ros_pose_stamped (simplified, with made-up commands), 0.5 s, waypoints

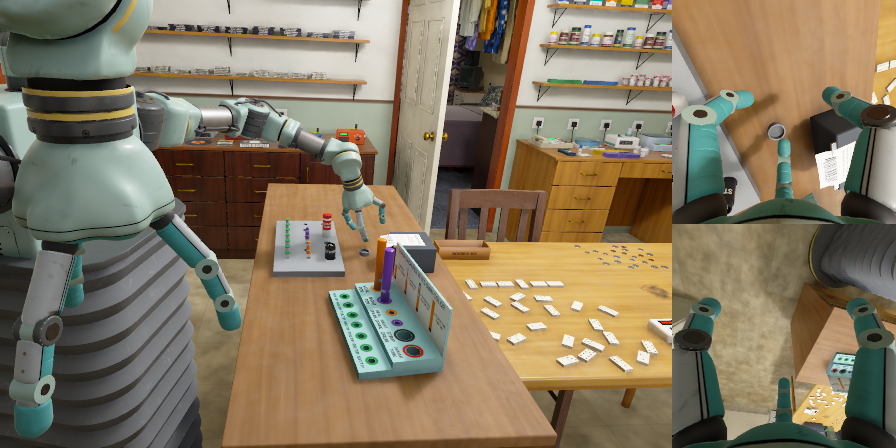R 379 -358 381, 0 0 -100, 0 100 0, 142, tips 0 -82 147, 71 41 147, -71 41 147. L 478 663 66, 28 24 -93, 79 50 36, 84, tips 0 56 147, 40 -23 147, -41 -24 147. Base. Camera 579 -617 592, -14 92 -37, 98 17 4
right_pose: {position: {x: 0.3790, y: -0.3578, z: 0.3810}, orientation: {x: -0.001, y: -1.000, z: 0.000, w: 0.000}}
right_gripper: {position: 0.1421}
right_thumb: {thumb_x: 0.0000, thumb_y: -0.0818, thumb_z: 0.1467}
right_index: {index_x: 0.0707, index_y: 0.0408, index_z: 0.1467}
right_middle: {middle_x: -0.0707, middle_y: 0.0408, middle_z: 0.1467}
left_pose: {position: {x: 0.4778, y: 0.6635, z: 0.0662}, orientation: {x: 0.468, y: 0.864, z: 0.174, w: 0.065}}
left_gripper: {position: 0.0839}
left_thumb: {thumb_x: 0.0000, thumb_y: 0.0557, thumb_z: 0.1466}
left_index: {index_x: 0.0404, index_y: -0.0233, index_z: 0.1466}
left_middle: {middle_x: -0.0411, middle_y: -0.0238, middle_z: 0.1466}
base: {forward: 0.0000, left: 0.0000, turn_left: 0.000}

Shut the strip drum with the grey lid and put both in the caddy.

right_pose: {position: {x: 0.3790, y: -0.3577, z: 0.3811}, orientation: {x: -0.001, y: -1.000, z: 0.000, w: 0.000}}
left_pose: {position: {x: 0.4812, y: 0.6305, z: 0.0568}, orientation: {x: 0.434, y: 0.897, z: 0.074, w: 0.029}}
left_gripper: {position: 0.0498}
left_thumb: {thumb_x: 0.0000, thumb_y: 0.0354, thumb_z: 0.1466}
left_index: {index_x: 0.0277, index_y: -0.0162, index_z: 0.1467}
left_middle: {middle_x: -0.0275, middle_y: -0.0157, middle_z: 0.1467}
base: {forward: 0.0000, left: -0.0001, turn_left: 0.000}
